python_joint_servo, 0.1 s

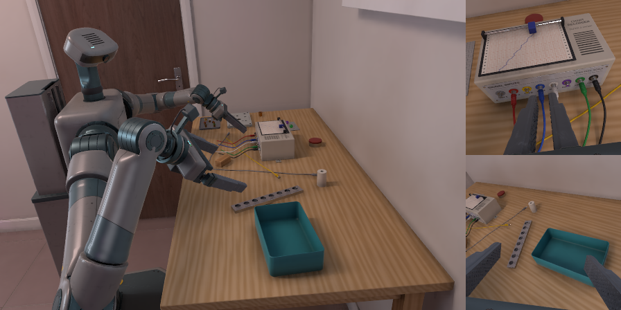R joints 0 68 56 132 -70 91 31, 408 -415 322, 64 51 -58, 33 -86 -39, 128. L joints 35 70 -31 131 -129 71 43, 598 373 109, 70 -11 -70, -16 -99 0, 17. Torso joints 590. Base. Camera 318 -1188 712, 13 90 -42, 98 -17 -7
right.servo_j([0.007, 1.181, 0.972, 2.304, -1.214, 1.588, 0.535])
right.gripper.move(0.128)
left.servo_j([0.619, 1.227, -0.547, 2.294, -2.248, 1.232, 0.757])
left.gripper.move(0.017)
torso.move(0.590)
base.move(0.000, 0.000, 0.000)

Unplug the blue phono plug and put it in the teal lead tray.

left.servo_j([0.611, 1.228, -0.546, 2.293, -2.265, 1.243, 0.783])
